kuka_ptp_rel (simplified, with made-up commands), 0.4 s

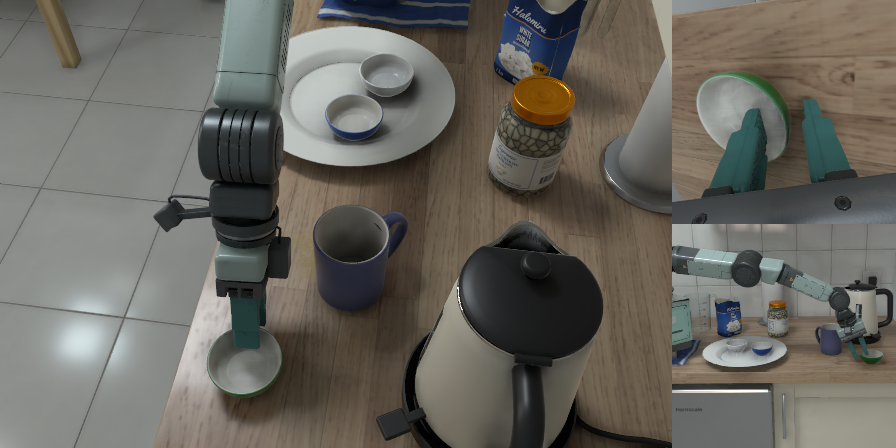R joints 55 89 22 28 -24 42 -92, 498 -601 35, 28 -25 -92, -69 62 -38, 31. Camera 864 -761 717, -49 38 -79, 61 79 0

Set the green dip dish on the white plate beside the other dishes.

GRIP(0.0)
